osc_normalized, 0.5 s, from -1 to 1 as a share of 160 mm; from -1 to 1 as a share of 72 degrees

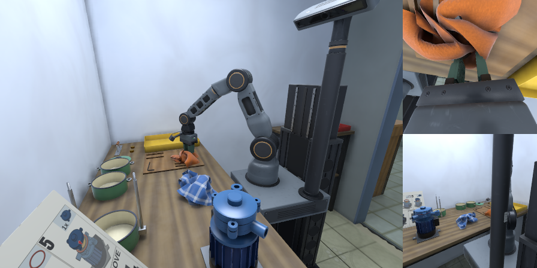R 367 -267 49, 0 0 -100, 51 -86 0, 25. Base. Camera 510 679 445, -21 -93 -30, -97 23 -2

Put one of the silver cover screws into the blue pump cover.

[0.001, -0.001, -0.068, 0.000, 0.000, 0.000, 0.46, 0.000, 0.000, 0.000]
